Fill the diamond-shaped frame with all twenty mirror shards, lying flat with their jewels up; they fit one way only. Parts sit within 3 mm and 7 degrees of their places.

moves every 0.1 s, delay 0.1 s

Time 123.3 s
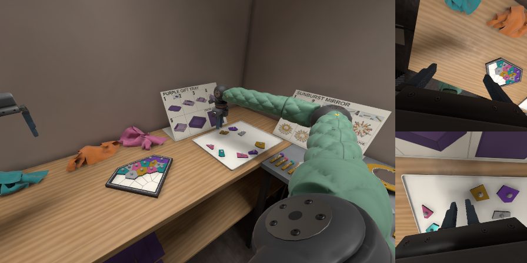C529 R540620485500600499566501575021e620562386 L369565358500600500568500573110e334524236

R544504535501511500500
R540505531501511499500
R534505527501511499500e485510510
R525507520501510499500
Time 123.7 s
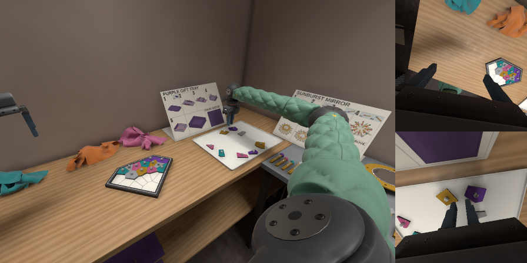C529 R558623499500600499577501563021e619564387 L369565358500600500568500573110e334524236

R516508513501507500500
R508509505500504500500
R502506501
R500502499
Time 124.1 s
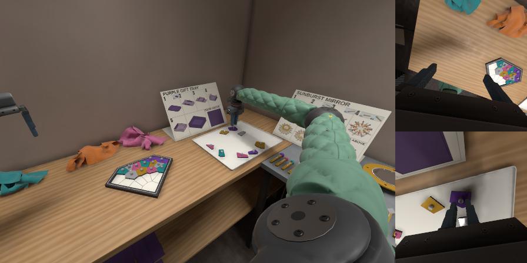C529 R564627504499600499583501556021e617565388 L369565358500600500568500573110e334524236

hold
R500498498
hold
hold
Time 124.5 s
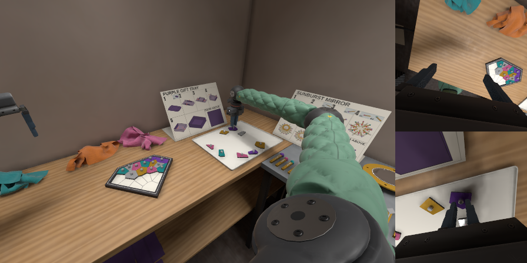C529 R564628504500600499583501556021e617565388 L369565358500600500568500573110e334524236

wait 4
R500504498
R500510498
R500510498
R500507499
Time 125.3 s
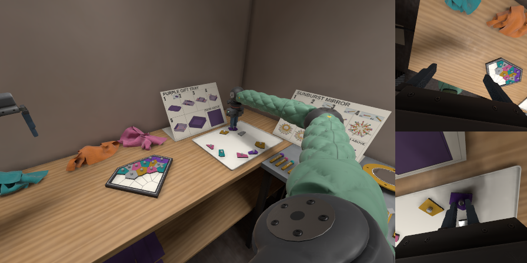C529 R564630504500600499583501556021e617566389 L369565358500600500568500573110e334524236

hold
hold
R500497498501500500480
hold
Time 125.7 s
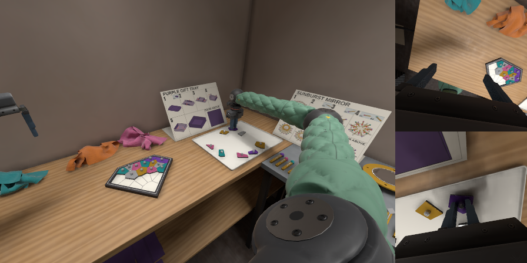C529 R564633504500600499583501556021e616566388 L369565358500600500568500573110e334524236

hold
hold
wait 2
R501493499
R500488498500499500500
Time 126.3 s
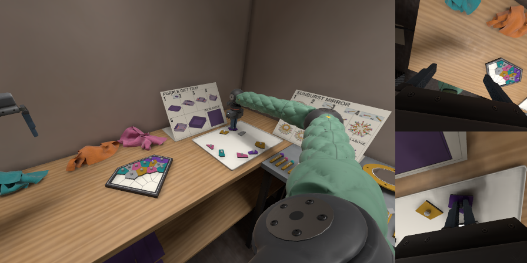C529 R564633504500600500583500556012e617566388 L369565358500600500568500573110e334524236

R493483493500498500500
R485482486500496500500
R475484478500493500500
R466486471500490500500
